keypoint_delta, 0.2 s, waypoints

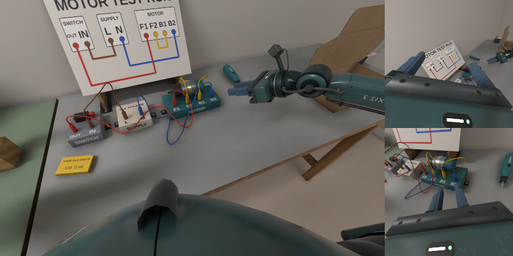R 137 315 444, -68 49 54, 62 -1 78, 27. L -301 -15 205, 36 7 93, 83 43 -35, 110. Base. Head -9 49. Camera 445, 0 75 66, 100 0 0

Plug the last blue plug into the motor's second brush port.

R510477474500500500500500500 L500500500500500500500500500 B500500500
